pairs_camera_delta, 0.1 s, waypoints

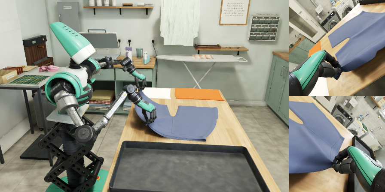R 25 140 1382, 3 93 36, 100 0 -8, 2, tips 16 41 125, 22 58 126, 5 57 125, -13 51 121, -28 53 109. L -29 -51 1749, 2 93 36, -98 -4 17, 0, tips 14 -41 125, 20 -56 127, 5 -54 126, -13 -47 121, -28 -48 109. Base. Camera 879, 0 -93 -37

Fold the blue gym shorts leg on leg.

R: position x=-11 y=-19 z=-7 rotation rx=-0.2 ry=+0.8 rz=-1.9 grip=-2 thumb thumb_x=+3 thumb_y=+34 thumb_z=-17 index index_x=-2 index_y=-18 index_z=-8 middle middle_x=+0 middle_y=-10 middle_z=-5 ring ring_x=+0 ring_y=+0 ring_z=+0 little little_x=+0 little_y=+0 little_z=+0 | L: position x=+2 y=-35 z=-14 rotation rx=+0.1 ry=-0.8 rz=+1.7 thumb thumb_x=+5 thumb_y=-35 thumb_z=-18 index index_x=-1 index_y=+23 index_z=-10 middle middle_x=+0 middle_y=+11 middle_z=-5 ring ring_x=+0 ring_y=+0 ring_z=+0 little little_x=-1 little_y=+0 little_z=+0 | base forward=+0 left=+0 turn_left=+0.0
